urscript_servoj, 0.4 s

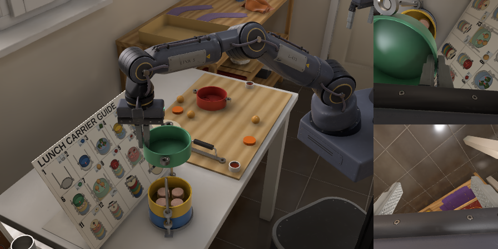R joints -12 9 -20 102 -18 67 0, 403 -305 279, 0 0 -100, 0 100 0, 110. L joints 73 40 -37 31 26 93 -124, 111 799 270, 0 0 -100, 52 86 0, 4. Torso joints 505. Base. Camera -680 1099 918, 72 -39 -58, -48 -88 -1
servoj([-0.2101, 0.1655, -0.3417, 1.7873, -0.3168, 1.1725, -0.0054]) # right
rq_move(0) # right
servoj([1.2751, 0.7025, -0.6526, 0.5346, 0.4577, 1.6260, -2.1559]) # left
rq_move(246) # left
set_torso([0.505])
set_base([0.000, 0.000, 0.0000])

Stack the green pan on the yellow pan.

servoj([1.2522, 0.7100, -0.6466, 0.6272, 0.4461, 1.5348, -2.1828]) # left
rq_move(255) # left
set_base([0.000, 0.000, 0.0002])
